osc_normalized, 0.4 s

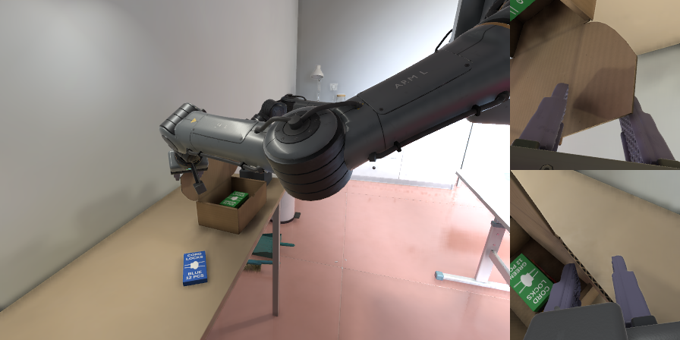R 731 -114 188, 50 59 -63, 77 -63 2, 34. L 722 160 188, 54 -54 -64, 71 70 1, 52. Base. Camera 203 738 478, 43 -83 -35, -89 -45 -2

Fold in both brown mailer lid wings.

[-0.093, 0.068, -0.006, -0.041, -0.006, -0.111, 0.79, -0.096, -0.098, -0.020, 0.016, -0.038, 0.053, 0.78, 0.000, 0.000, 0.000]
